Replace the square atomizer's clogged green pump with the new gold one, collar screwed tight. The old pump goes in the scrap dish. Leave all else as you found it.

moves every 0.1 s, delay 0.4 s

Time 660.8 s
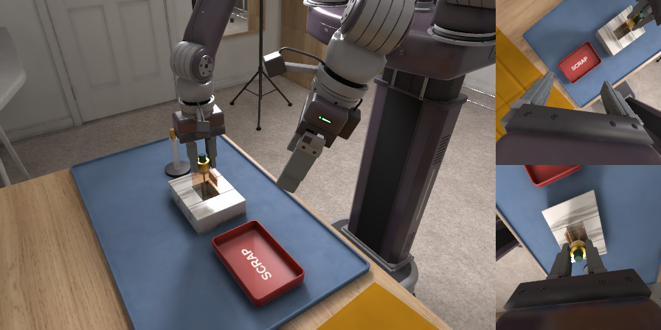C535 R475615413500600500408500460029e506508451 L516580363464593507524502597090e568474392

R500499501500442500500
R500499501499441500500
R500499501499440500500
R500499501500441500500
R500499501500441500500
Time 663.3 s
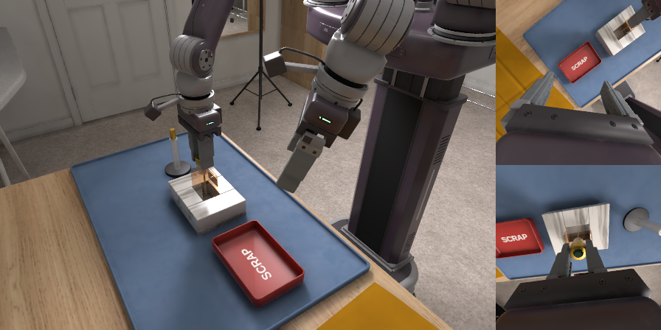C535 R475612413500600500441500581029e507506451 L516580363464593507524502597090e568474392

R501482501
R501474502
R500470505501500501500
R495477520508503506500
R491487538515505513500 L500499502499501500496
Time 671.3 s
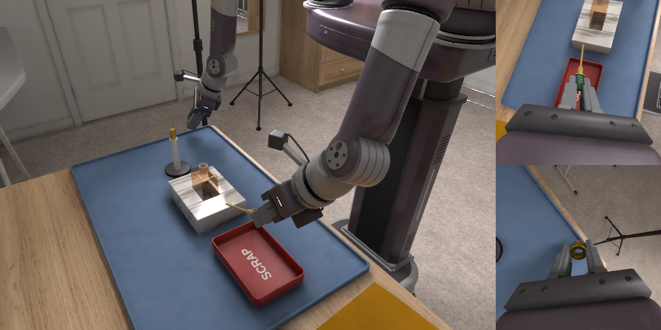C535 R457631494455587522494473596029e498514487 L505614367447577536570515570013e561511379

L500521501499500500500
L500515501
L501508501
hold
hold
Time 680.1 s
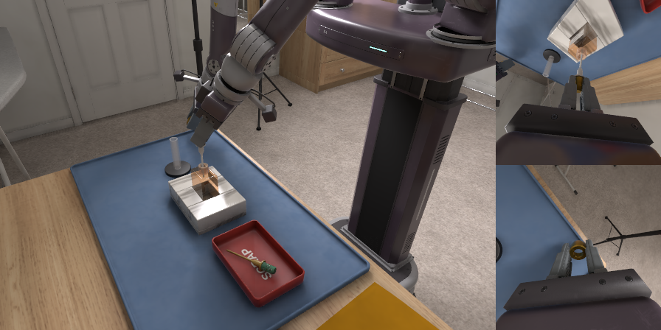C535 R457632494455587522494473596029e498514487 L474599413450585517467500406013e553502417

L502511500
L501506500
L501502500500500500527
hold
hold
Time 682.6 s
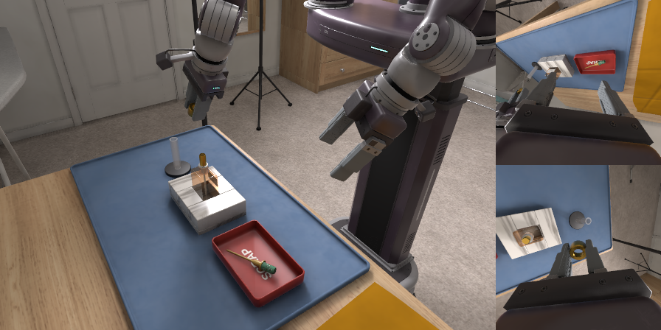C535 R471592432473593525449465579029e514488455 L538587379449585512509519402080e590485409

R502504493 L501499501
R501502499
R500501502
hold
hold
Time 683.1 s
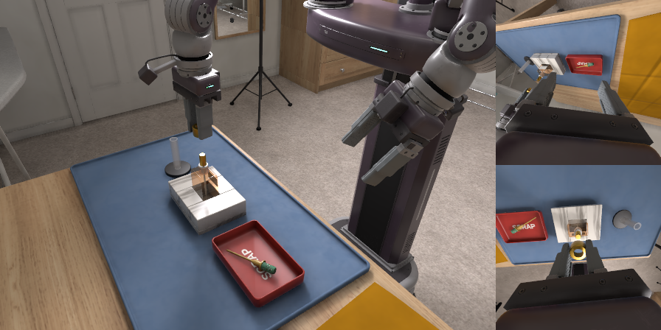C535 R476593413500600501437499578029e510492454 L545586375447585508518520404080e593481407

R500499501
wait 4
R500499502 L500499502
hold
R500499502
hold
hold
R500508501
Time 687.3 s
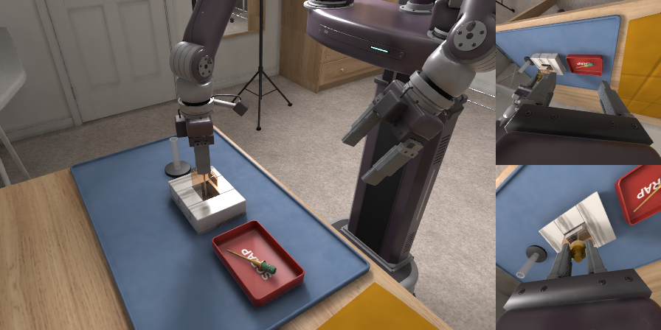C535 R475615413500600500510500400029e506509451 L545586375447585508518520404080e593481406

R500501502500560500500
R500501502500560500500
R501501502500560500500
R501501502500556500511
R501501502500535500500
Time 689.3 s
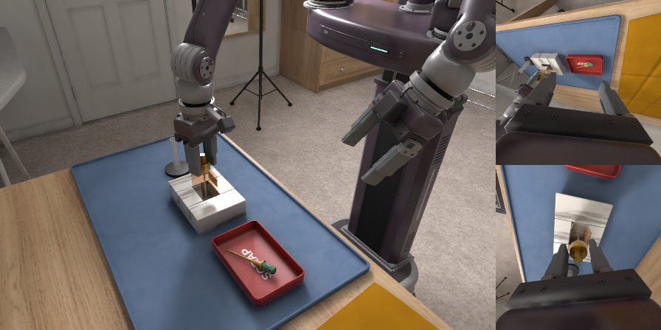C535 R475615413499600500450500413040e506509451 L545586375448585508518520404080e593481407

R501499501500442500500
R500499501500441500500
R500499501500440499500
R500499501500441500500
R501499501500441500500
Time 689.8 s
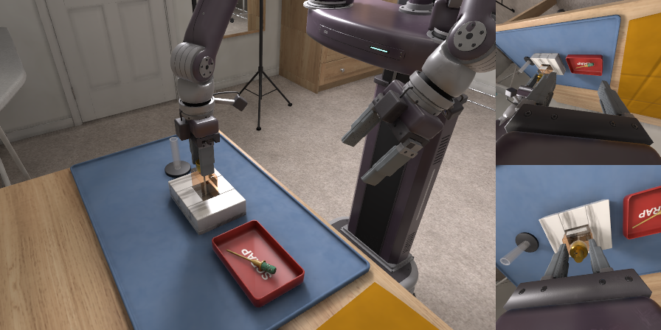C535 R475615413500600500557500418040e506509451 L545586375448585508518520404080e593481407

R501499501500446500460
R501499501500466500500
R500499501500488500500
hold
hold
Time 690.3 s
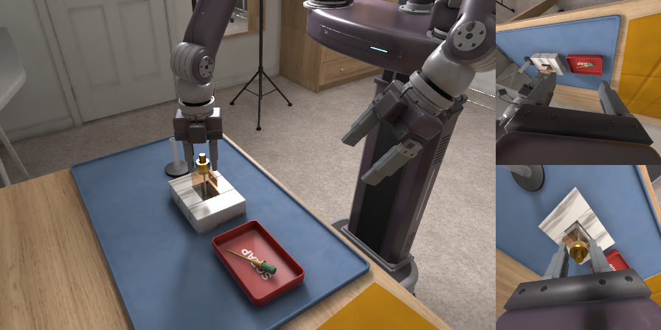C535 R475615413500600500599500516040e506509451 L545586375448585508518520404080e593481407

hold
R501499502500525500500
R501499502500550500500
R500499501500559500500
R500499501500559500500
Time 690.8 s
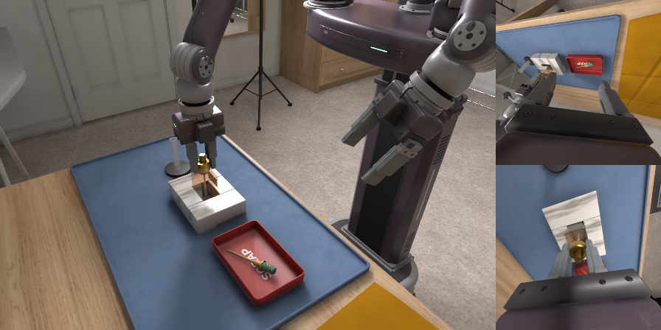C535 R475615413500600500589500545029e506509451 L545586375448585508518520404080e593481407

R500499501500559501500e498498498 Le499500500
R500499501500559501500
R500499501500559500500
R500499501500559500500
R500499501500559500500
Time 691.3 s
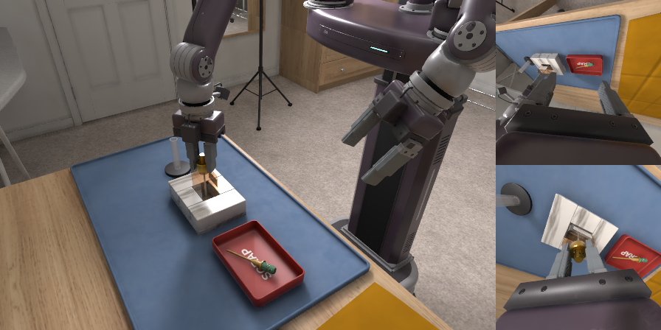C535 R475615413500600500589500455029e506509451 L545586375448585508518520404080e593481407

R500499501500559501500
R500499501500560501500
R500499502500559500500
R500499502500559500500
R501499501500559500500
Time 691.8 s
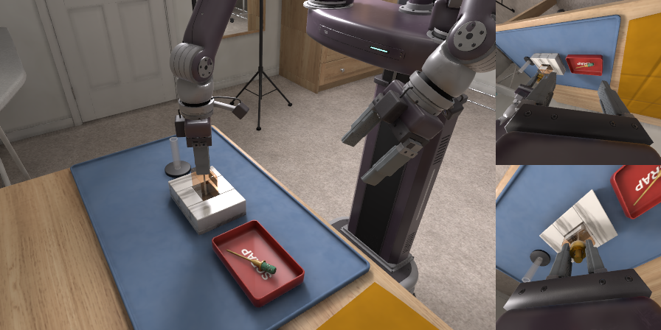C535 R475615413500600500498500400029e506509451 L545586375448585508518520404080e593481407

R501499501500559501500
R501499501500559500500
R500499501500559500500
R500499502500555500511
R501499502500535500500
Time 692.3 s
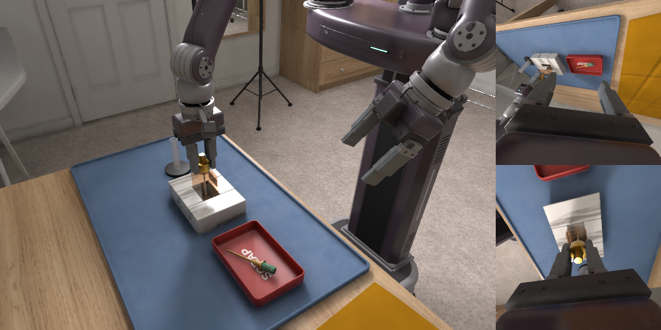C535 R475615413500600500409500458029e506509451 L545586375448585508518520404080e593481407

R501499501500512500500
hold
R500500501500496500500
R500499501500475500500
R500499501500453500500
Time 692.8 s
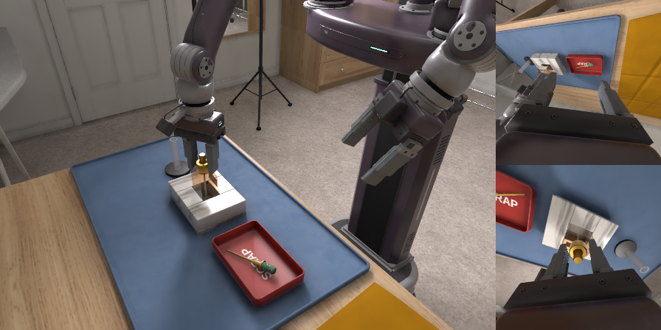C535 R475615413500600500409500542040e506509451 L545586375448585508518520404080e593481407

R501499501500443500500
R501499502500441500500
R500499501500440500500
R500499501500441500500
R501499501500441499500
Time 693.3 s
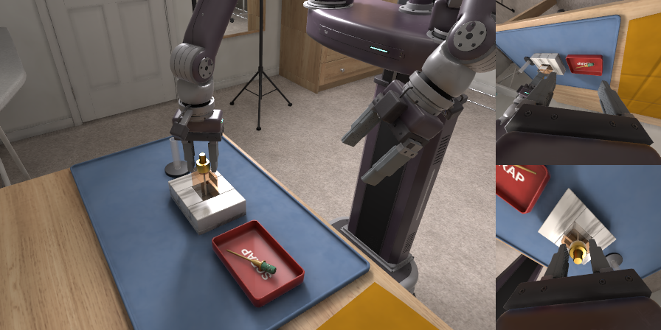C535 R475615413500600500400500496040e506509451 L545586375448585508518520404080e593481407

R501499502500441499500
R500500502500441500500
R500499501500441500500
R500499500500441500500
R500499501500441500500
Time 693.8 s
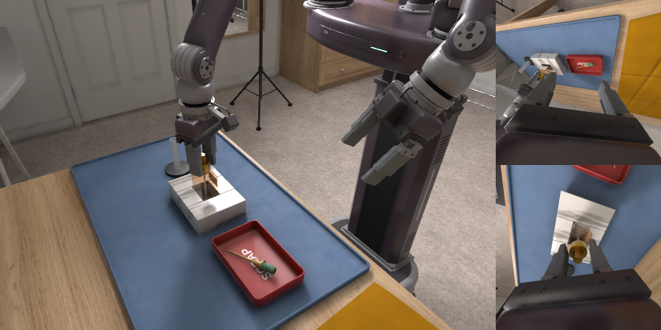C535 R475615413500600500460500408040e506509451 L545586375448585508518520404080e593481407

R501499501500441500500
R501499501500441500500
R500499501500442500500
R500499501500442500500
R500499501500441500500
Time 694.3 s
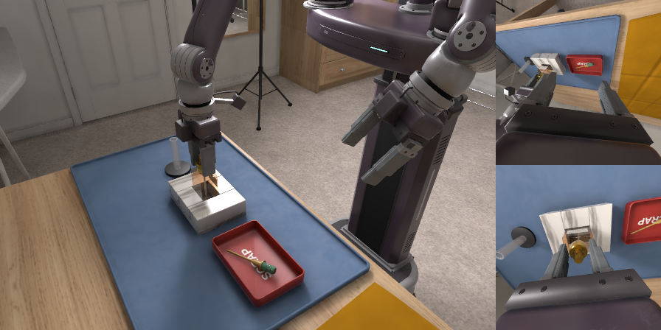C535 R475615413500600500566500425040e506509451 L545586375448585508518520404080e593481407

R500499501500441500500
R501499501500441500500
R501499501500445500460
R500499501500466500500
R500499501500488500500
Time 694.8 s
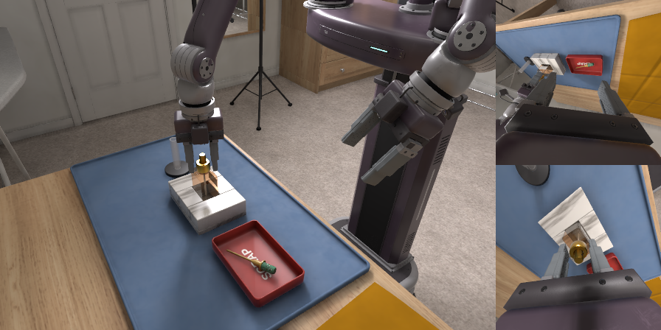C535 R475615413500600500597500526040e506509451 L545586375448585508518520404080e593481407

hold
hold
hold
R500499501500525500500
R500499501500549500500
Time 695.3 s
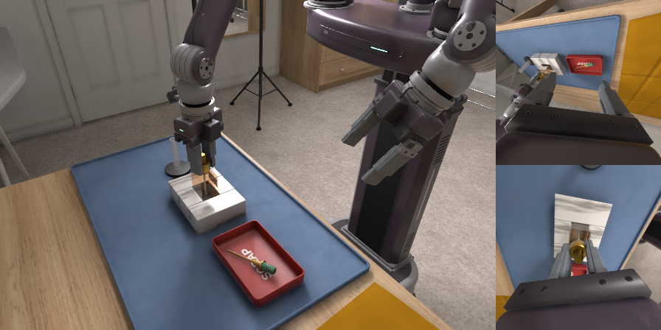C535 R475615413500600500561500579029e506509451 L545586375448585508518520404080e593481407

R500499502500556500500
R500499502500556500500
R501499501500557500500
R501499501500557501500
R500499501500558500500
R500499501500557500500
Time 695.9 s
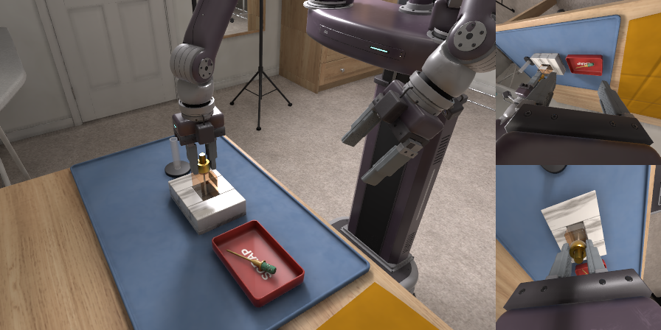C535 R475615413500600500590500543029e506509451 L545586375448585508518520404080e593481407

R500499501500557500500
R501499501500556500500
R501499502500557500500
R501499502500557500500
R500499501500557500500
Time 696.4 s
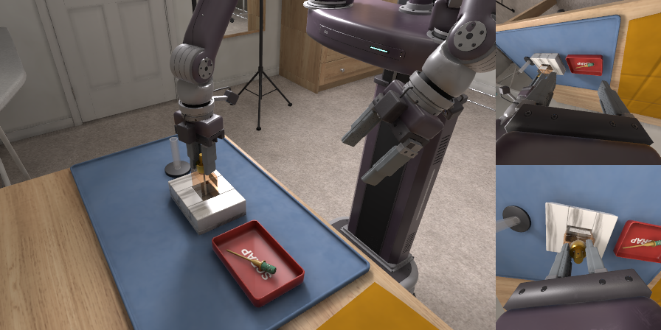C535 R475616413500600500573500432029e506509451 L545586375448585508518520404080e593481407

R500499501500557500500
R501499501500557500500e498498498 Le499500500
R501499501500557500500
R501499501500557500500
R500499501500557500500
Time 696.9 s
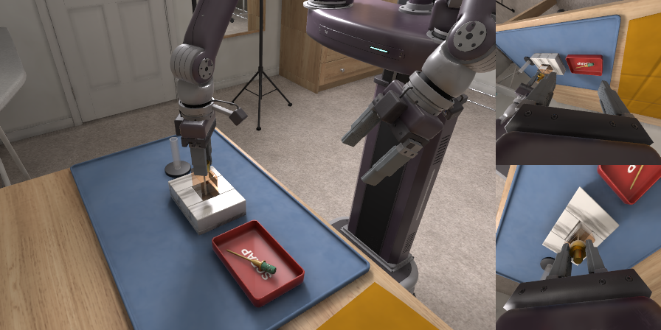C535 R475616413500600500475500403029e506510451 L545586375448585508518520404080e593481407

R500499502500558500500
R500499501500554500500
R501499501500534500500
R501499501500513500500
hold
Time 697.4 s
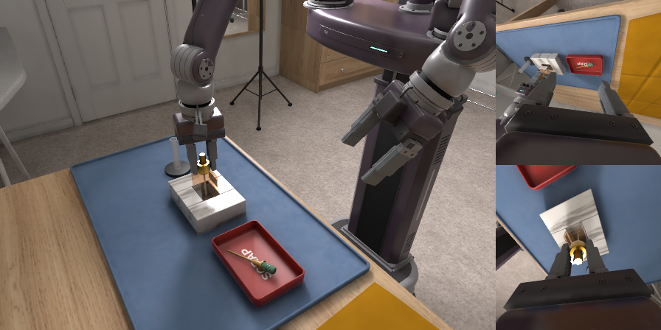C535 R475616413500600500403500476030e506509451 L545586375448585508518520404080e593481407

hold
R500499501500500500516
hold
hold
hold
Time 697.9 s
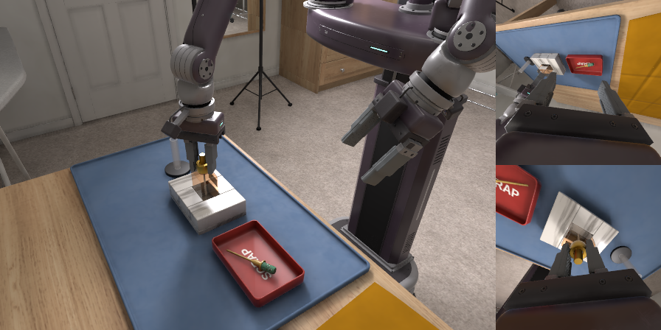C535 R475616413500600500404500528030e506509451 L545586375448585508518520404080e593481407

R501498501
R501492501
R500483502
R500472502
R500463504499500500508
R499462512493500499500
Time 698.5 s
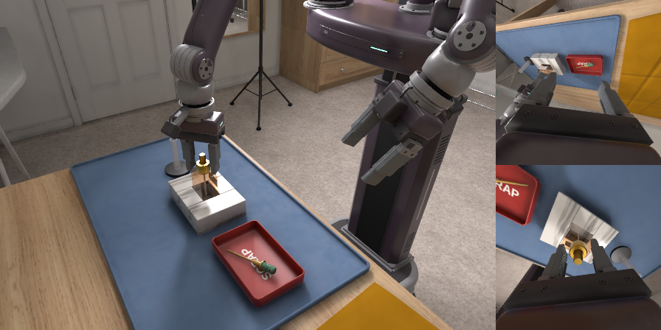C535 R475616413500600500404500528046e506509451 L545586375448585508518520404080e593481407

R497466522486500497512
R496471530481500495500
R495475535478500495510
R494477534478500496500
R494479531481500497504
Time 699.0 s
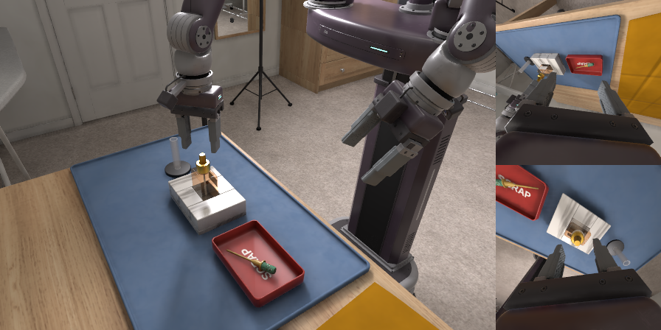C535 R475601415500600495404502528054e507495455 L545586375447585509518521404080e593481407

R495484523485500497500
R497490515490500498500
R499495507
R501498502499500500500
hold
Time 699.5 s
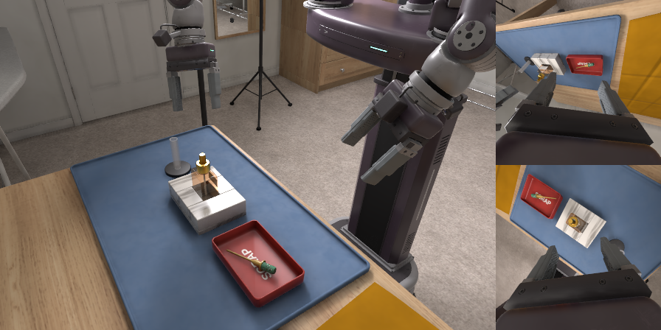C535 R472587432507591459405518524080e503480478 L545586375447585508518520404080e593481406

hold
hold
hold
hold
hold
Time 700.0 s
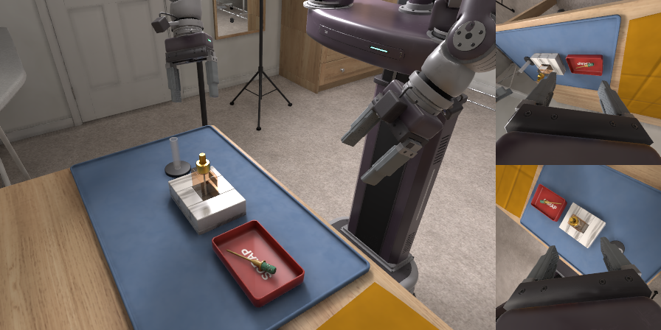C535 R471585435509587451405522522080e502479483 L545586375448585508518520404080e593481406

hold
hold
hold
hold
hold
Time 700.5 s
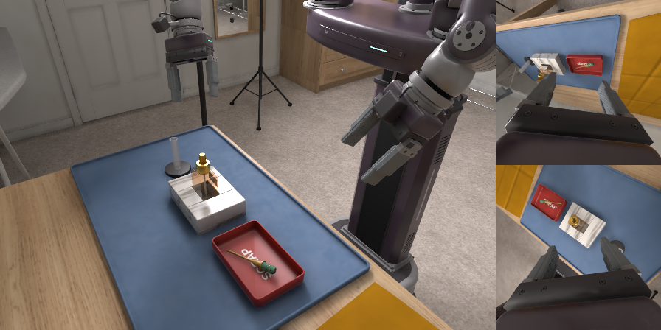C535 R471585436509587451405522522080e502479483 L545586375448585508518520404080e593481407

hold
hold
hold
hold
hold
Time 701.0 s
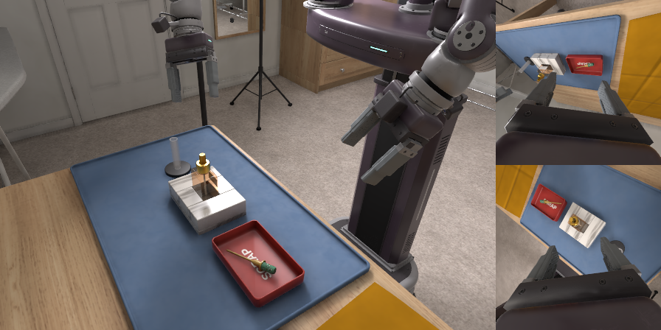C535 R471585436509587451405522522080e502479483 L545586375448585508518520404080e593481407

done
